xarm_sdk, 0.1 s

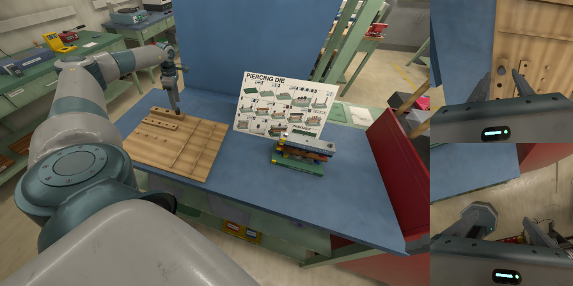R 439 -281 233, 0 0 -100, 0 -100 0, 128. L 527 714 112, 0 -1 -100, -79 -62 0, 61. Base. Head 42 48. Camera 113 54 639, 49 44 -75, 67 -74 0
right.set_servo_cartesian([439.0, -281.5, 233.0, 179.9, 0.1, 0.0])
right.set_gripper_position(850)
left.set_servo_cartesian([527.3, 713.5, 112.1, 179.7, -0.2, -52.0])
left.set_gripper_position(405)
base.move(0.0, 0.0, 0.0)
head.move(42.1, 48.4)

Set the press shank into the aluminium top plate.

right.set_servo_cartesian([438.8, -281.7, 233.2, 180.0, 0.1, 0.0])
left.set_servo_cartesian([526.9, 714.6, 106.5, 180.0, -0.1, -52.0])
